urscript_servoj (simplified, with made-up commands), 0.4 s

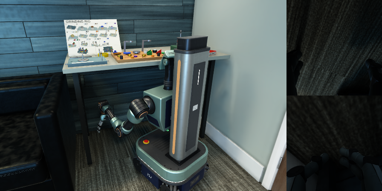R joints 13 45 52 -136 63 111, 447 -650 60, 18 -13 -98, 73 68 4, 22, tips 0 -20 145, 12 19 147, -12 19 147. L joints 31 0 84 0 -115 90, 562 240 221, 0 0 -100, 0 -100 0, 126, tips 0 75 145, 12 -74 147, -12 -74 147. Torso joints 57. Base. Camera -726 847 1124, 71 -58 -39, -63 -77 -1
right: servoj([0.2186, 0.7875, 0.9029, -2.3821, 1.0923, 1.9399])
right: rq_move(211)
right: set_thumb([0.000, -0.020, 0.145])
right: set_index([0.012, 0.019, 0.147])
right: set_middle([-0.012, 0.019, 0.147])
left: servoj([0.5477, 0.0049, 1.4670, 0.0035, -2.0114, 1.5695])
left: rq_move(0)
left: set_thumb([0.000, 0.075, 0.145])
left: set_index([0.012, -0.074, 0.147])
left: set_middle([-0.012, -0.074, 0.147])
set_torso([0.057])
set_base([0.000, 0.000, 0.0000])

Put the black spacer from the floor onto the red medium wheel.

right: servoj([0.2553, 0.8006, 0.7566, -2.3556, 0.9994, 1.8839])
set_base([0.000, 0.000, 0.0004])
